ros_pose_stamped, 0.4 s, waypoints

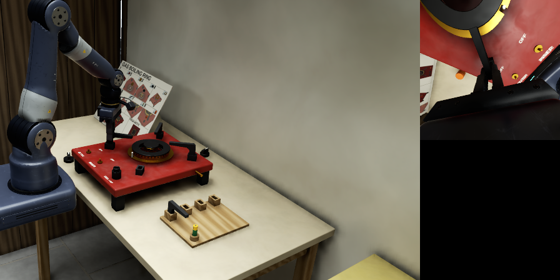R 372 83 140, 0 0 -100, -72 -70 0, 12. Base. Camera -394 -1350 870, 60 69 -41, 78 -62 9
pose: {position: {x: 0.3720, y: 0.0831, z: 0.1402}, orientation: {x: 0.921, y: -0.389, z: 0.000, w: 0.001}}
gripper: {position: 0.0118}
base: {forward: 0.0000, left: 0.0000, turn_left: 0.000}

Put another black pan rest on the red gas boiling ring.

pose: {position: {x: 0.3719, y: 0.0834, z: 0.1398}, orientation: {x: 0.923, y: -0.385, z: 0.000, w: 0.001}}
gripper: {position: 0.0246}
base: {forward: 0.0001, left: -0.0001, turn_left: 0.000}
